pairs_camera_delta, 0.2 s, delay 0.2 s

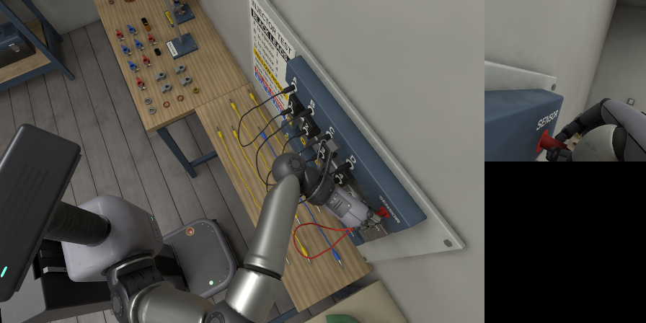R 271 108 570, 79 27 55, 34 55 -76, 0, tips 13 31 103, 13 51 105, 6 38 53, -8 36 47. Base. Camera 1819, -8 -38 -92

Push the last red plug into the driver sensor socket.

position x=+5 y=-2 z=+2 rotation rx=+9.7 ry=-5.4 rz=+0.8 grip=-1 thumb thumb_x=+4 thumb_y=+25 thumb_z=-13 index index_x=+5 index_y=-27 index_z=-14 middle middle_x=+0 middle_y=+0 middle_z=+0 ring ring_x=+0 ring_y=-1 ring_z=+0 | base forward=+0 left=+0 turn_left=+0.0
